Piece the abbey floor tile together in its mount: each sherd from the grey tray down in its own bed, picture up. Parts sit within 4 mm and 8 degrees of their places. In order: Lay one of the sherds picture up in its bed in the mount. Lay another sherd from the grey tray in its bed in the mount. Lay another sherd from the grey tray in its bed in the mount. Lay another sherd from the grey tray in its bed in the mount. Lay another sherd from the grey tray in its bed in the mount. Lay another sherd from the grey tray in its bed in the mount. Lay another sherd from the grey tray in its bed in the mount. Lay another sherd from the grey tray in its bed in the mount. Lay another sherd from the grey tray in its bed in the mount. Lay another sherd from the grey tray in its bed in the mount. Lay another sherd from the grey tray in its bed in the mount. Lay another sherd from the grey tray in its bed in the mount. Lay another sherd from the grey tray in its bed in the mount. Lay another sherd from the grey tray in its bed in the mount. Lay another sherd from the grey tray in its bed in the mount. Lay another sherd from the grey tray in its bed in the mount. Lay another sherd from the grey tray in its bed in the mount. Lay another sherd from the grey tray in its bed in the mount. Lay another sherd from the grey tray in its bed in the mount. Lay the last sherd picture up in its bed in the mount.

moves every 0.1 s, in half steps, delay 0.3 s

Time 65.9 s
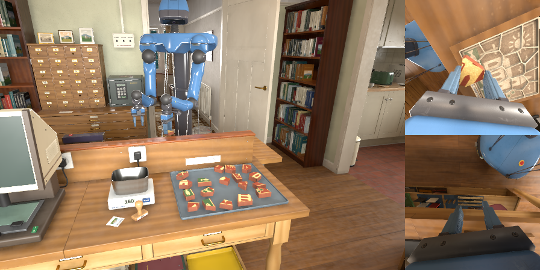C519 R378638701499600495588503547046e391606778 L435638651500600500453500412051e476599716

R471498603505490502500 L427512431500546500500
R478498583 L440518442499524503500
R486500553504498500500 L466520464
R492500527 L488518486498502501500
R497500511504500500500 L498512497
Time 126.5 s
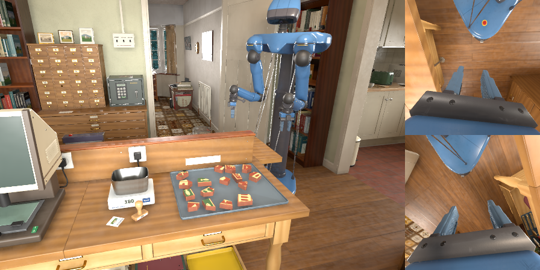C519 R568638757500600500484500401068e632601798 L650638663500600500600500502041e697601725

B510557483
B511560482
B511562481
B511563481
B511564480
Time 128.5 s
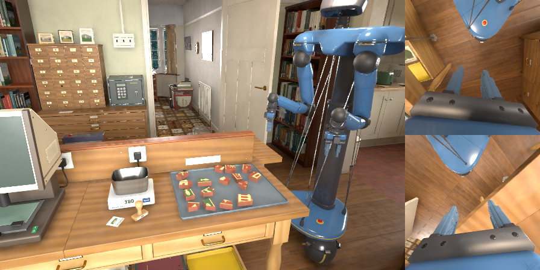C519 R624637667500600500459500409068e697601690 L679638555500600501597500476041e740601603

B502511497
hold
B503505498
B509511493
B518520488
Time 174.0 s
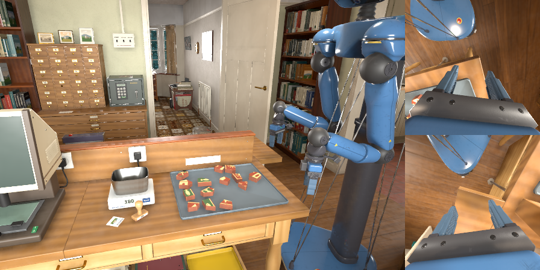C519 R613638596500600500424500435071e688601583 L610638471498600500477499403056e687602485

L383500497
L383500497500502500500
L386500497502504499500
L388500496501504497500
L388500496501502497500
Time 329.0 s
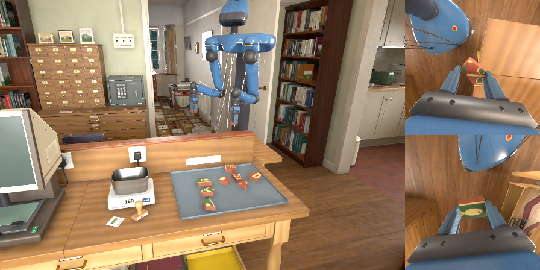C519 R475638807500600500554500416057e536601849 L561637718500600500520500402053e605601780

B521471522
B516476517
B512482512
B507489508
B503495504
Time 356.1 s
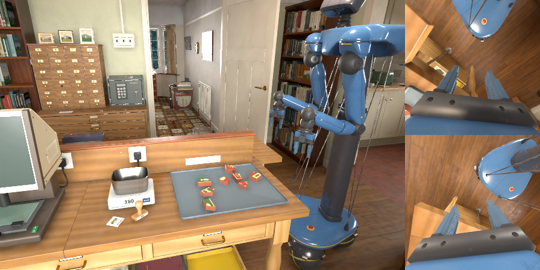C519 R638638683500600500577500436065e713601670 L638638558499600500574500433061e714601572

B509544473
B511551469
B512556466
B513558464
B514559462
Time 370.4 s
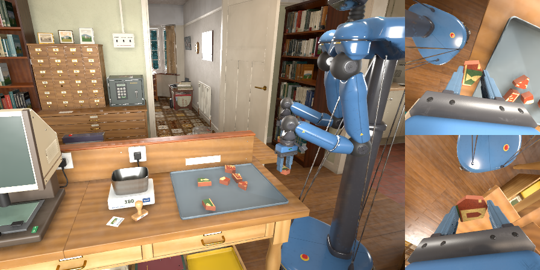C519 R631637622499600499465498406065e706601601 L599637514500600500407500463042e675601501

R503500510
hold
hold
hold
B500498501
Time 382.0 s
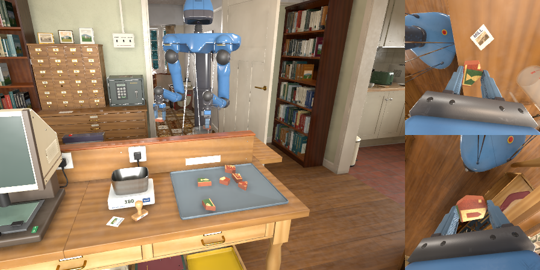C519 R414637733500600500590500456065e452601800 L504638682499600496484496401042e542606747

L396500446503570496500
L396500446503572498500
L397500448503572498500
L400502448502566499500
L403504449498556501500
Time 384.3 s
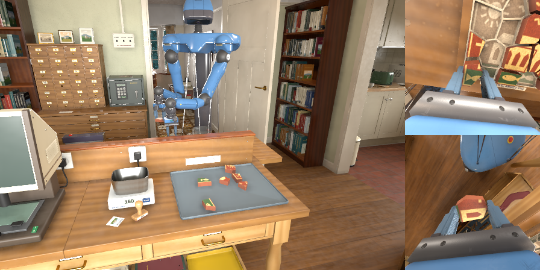C519 R414637733500600500590500456065e452601800 L447645653500600499403500476042e504591709

L500516500
L498512501
L500508500
L500504500
hold
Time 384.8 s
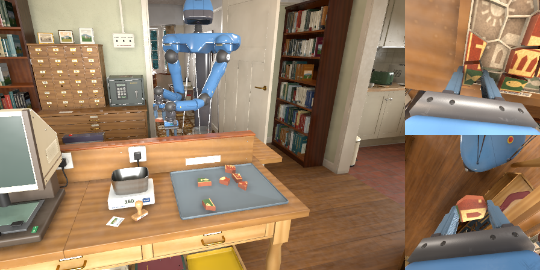C519 R414637733500600500590500456065e452601800 L447651653500600499403500476042e504591709

hold
L500502500500500500510
L500502500500500500508
hold
hold
R502498495 L501494502
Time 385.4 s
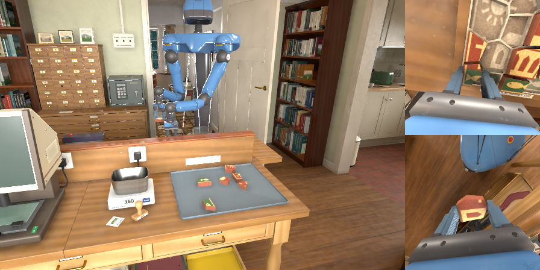C519 R414637734500600500590500456065e452601800 L447652653500600500403500476044e504590708

R504498486498500501500 L501486502
R510500465497504502500 L505468502
R518500435494510501500 L512446505500496500500
R524500408496518500500 L535444517500480500500
R528500395497528499500 L567460534500456500500
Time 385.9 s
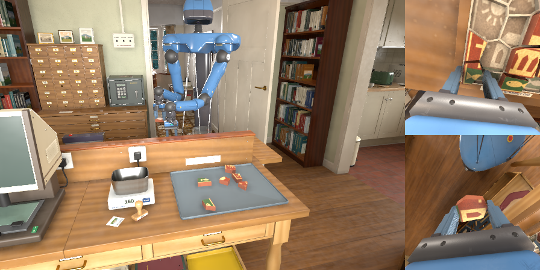C519 R415637731500600499590500456065e451601800 L447650653500600500403500476050e504590709

R530500389496532497500 L586478543500438500500
R531500388496532497500 L592490545502428499500
R531500388498534497500 L589496544501422502500
R531500388499534498500 L586500543499420503500
R530500389501534497500 L585500542499422503500
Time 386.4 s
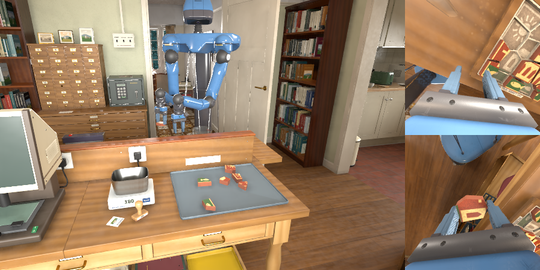C519 R422638704499600496577498437065e439605783 L462639660500600499417499444050e514597716

R530500389503534498500 L585500542497422504500
R530498389505534497500 L586500543499422503500
R530498389503532498500 L586500543501422502500
R528502390500532500500 L585498542501422502500
R527504393500530500500 L585498542501422502500
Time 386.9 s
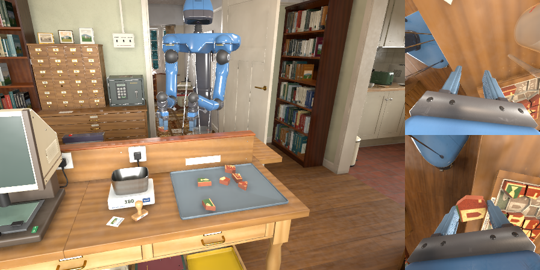C519 R430639674500600499553499415065e436603754 L486639672497600496478496403050e532605732

R524510404500522500500 L585500542503424501500
R521516419497512499500 L586500543503424501500
R513520445 L587498545503422501500
R504518475 L588498547504424500500
R499514494 L584498544503438498500
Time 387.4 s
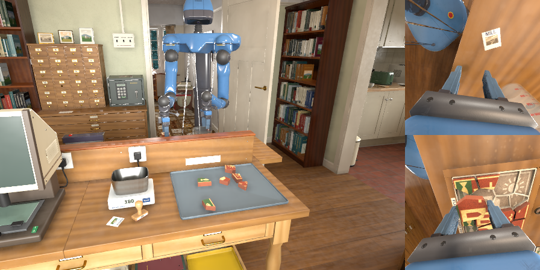C519 R438641646500600501530501405065e438592726 L509638683498600496550498413050e545605751

R499508498500500500500 L577498539503460498500
L558500530503478498500
L532500516503492498500
L515500506
L505500502
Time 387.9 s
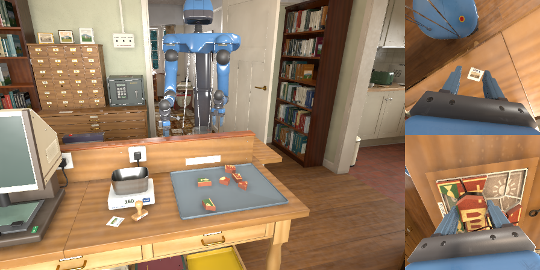C519 R439644640500600500529500404065e438587720 L532638695499600498588500453050e546602770

hold
hold
hold
hold
hold
hold
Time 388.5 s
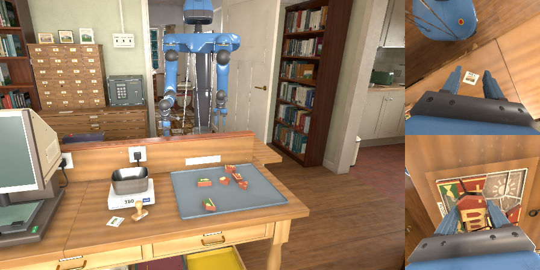C519 R439645640500600500529500404065e438587720 L535638696500600500589500454050e544601773

R498506501
R499514503
R501520502500502500500
R500520500
R500520500
R500516500
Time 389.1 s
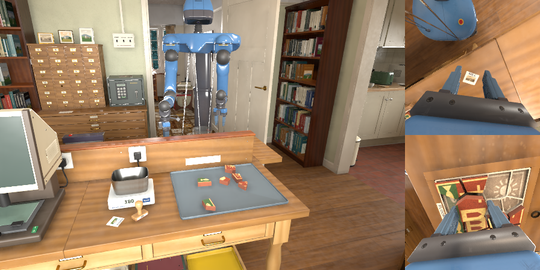C519 R439648640500600500529500404065e438587720 L535638696500600500589500454050e544601773

R500512500
R500506500
hold
R501502502
hold
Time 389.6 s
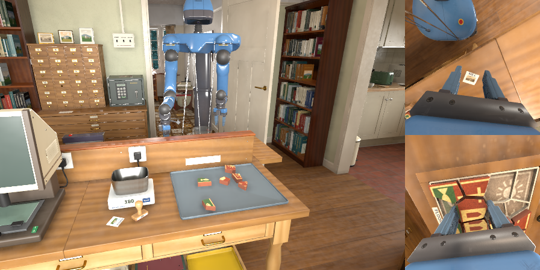C519 R439652640500600500528500404065e438587720 L535638696500600500589500454050e544601773

hold
R501502502500500500510
R501502502500500500508
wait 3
R500500500
R499494498
R500484500
R498466505
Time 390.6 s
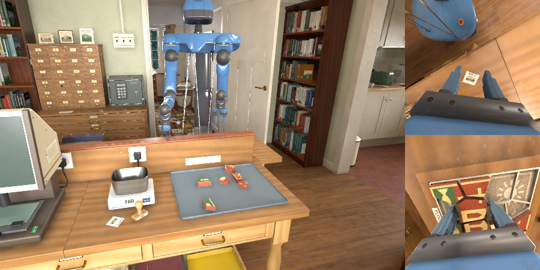C519 R439652640500600500528500404073e438587720 L535638696500600500589500454050e544601773

R495446516500498500500
R488444544500494500500
R478460583500486500500
R469478613500480500500
R466490624500476500500
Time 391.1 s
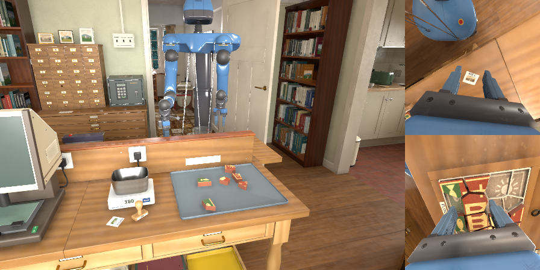C519 R439643643500600500530500405073e438588722 L535638696500600500589500454050e544601773

R466498624498474501500
R467500622497474502500
R468500623497476502500
R468500623497476502500
R466500624499474503500
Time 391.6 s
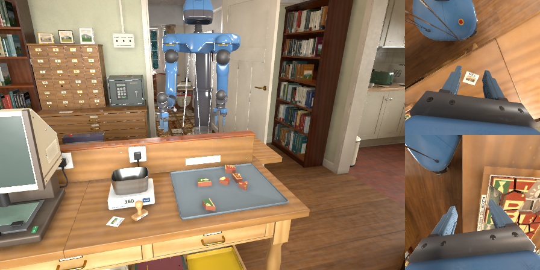C519 R430638676500600497551497414073e436603754 L535638696500600500589500454050e544601773

R466500624502474503500
R466500624504474503500
R468500623504476503500
R471500612505480502500
R476500596505486502500
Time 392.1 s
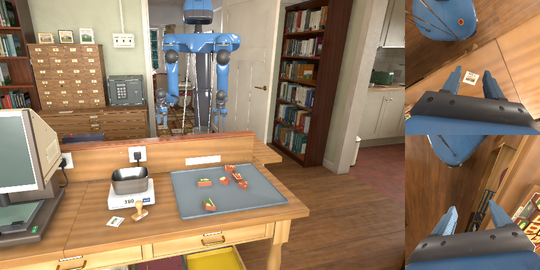C519 R422638707499600495568497427073e439606780 L535638696500600500589500454050e544601773

R482500570504494500500
R488500541506498499500
R495500519
hold
hold
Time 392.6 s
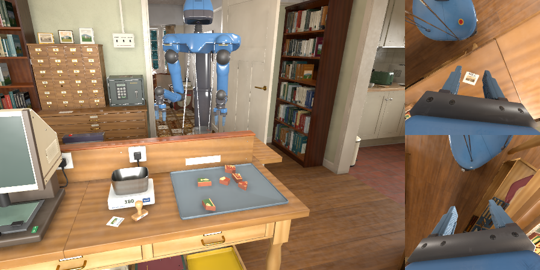C519 R416638732500600498577499436073e450601801 L535638696500600500589500454050e544601773

hold
B499501499
B495505495
B488510490
B481516485
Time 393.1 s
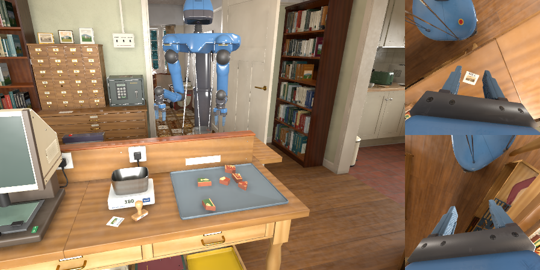C519 R415638733500600500577500436073e451601801 L535638696500600500589500454050e544601773

B476521481
B472526477
B469529473
B466531470
B464532469
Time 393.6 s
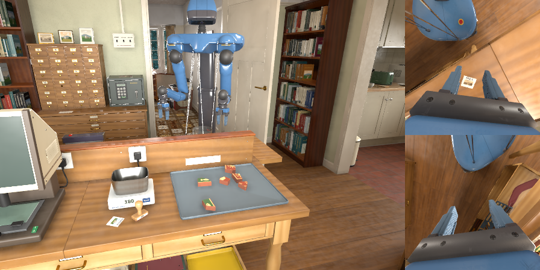C519 R423638743500600500574500432073e461601808 L541638700500600500586500449050e552601776

R500500500 B463534469
B463534469
B464533469
B466531471
B470528474
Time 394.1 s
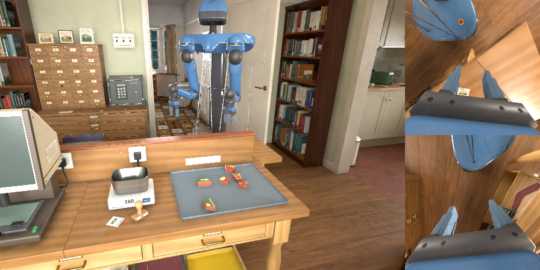C519 R443638765500600500565500424073e487601824 L554638708500600500580500440050e574601782

B474524477
B478519481
B483515486
B489510491
B495504495
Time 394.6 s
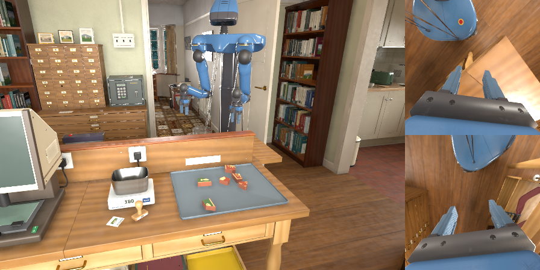C519 R462638781500600500557500418073e513601836 L568638714499600500573500432050e595601785

B498502498
B498505498
B497511497
B495517495
B492522493
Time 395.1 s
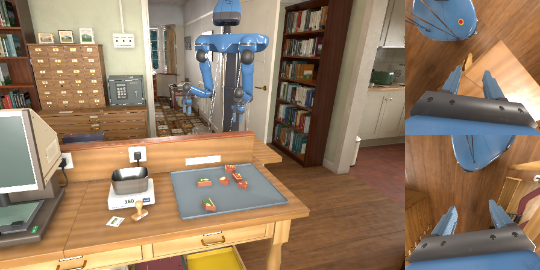C519 R467638785500600500555500417073e521601840 L570638715500600500571500430050e602601785

B490527492
B490531491
B489534489
B488537487
B487540487
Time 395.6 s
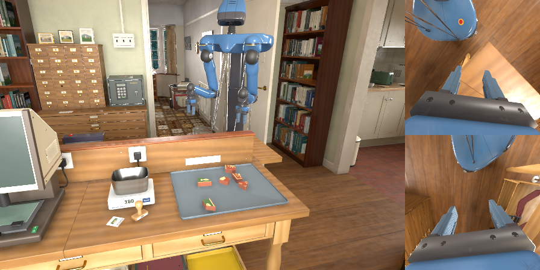C519 R478638784500600500553500415073e531601838 L580638712500600500570500428050e611601782

B486543486
B485546485
B485547485
B484548485
B484549484
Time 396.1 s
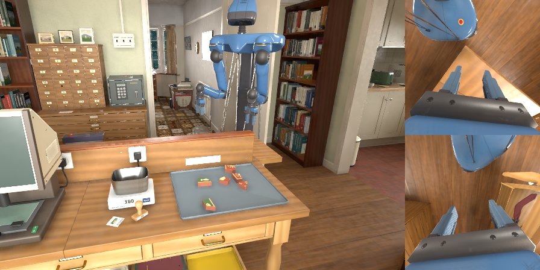C519 R499638781500600500549500413073e554601832 L597638704500600500566500425050e631601773

B484550484
B485549484
B485547485
B485546485
B485544486
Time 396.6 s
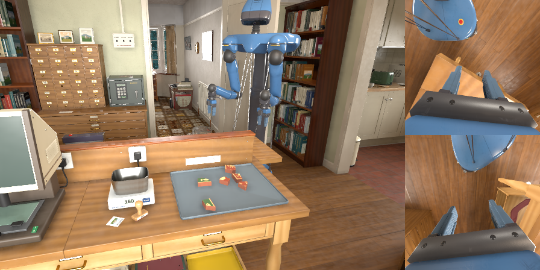C519 R525638777500600500544500410073e583601824 L618638693500600500561500421050e656601760

B486542486
B487539488
B488536489
B490531490
B491527491
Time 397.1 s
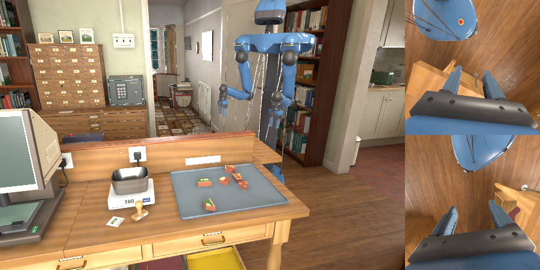C519 R548638771500600500538500408073e609601815 L637638683500600500557500418050e679601747

B493523492
B494519494
B495514496
B497508497
hold
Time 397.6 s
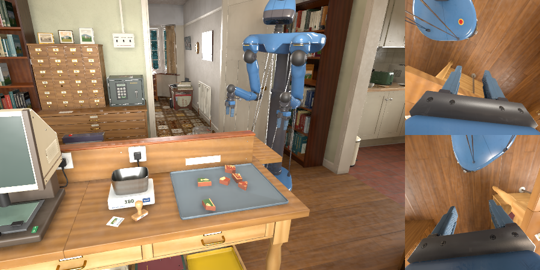C519 R563638767500600500535500406073e626601808 L648638675499600500554500416050e693601738

B501503500
B503507500
B506512500
B509517501
B511523501
